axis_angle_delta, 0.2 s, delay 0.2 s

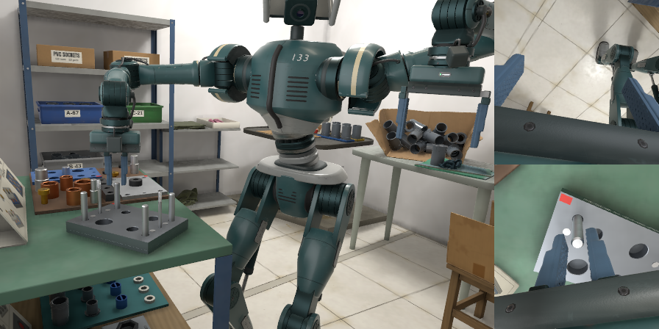R 467 -241 100, 1 0 -100, -72 69 -1, 22. L 293 425 279, 0 0 -100, 0 -100 0, 110. Base. Camera 1037 505 361, -82 -53 -22, -55 83 5

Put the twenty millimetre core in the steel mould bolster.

right position: -3.6 -5.4 2.8; rotation: -0.39 0.55 0.74 0.7; gripper: 3.2
left position: 0.0 0.0 0.0
base: 0.0 0.0 0.0
